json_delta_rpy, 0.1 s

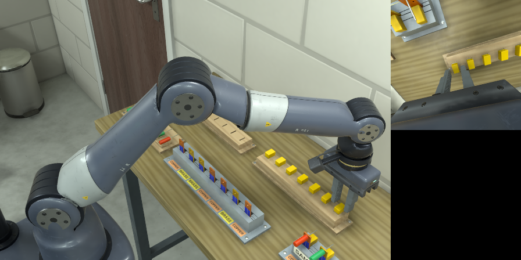R 548 -350 61, 0 1 -100, 8 100 1, 26. Base. Camera -112 -703 827, 47 62 -62, 77 -63 -4

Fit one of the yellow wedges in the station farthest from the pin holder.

{"arm": {"position": {"x": 0.3, "y": 0.0, "z": -3.4}}}
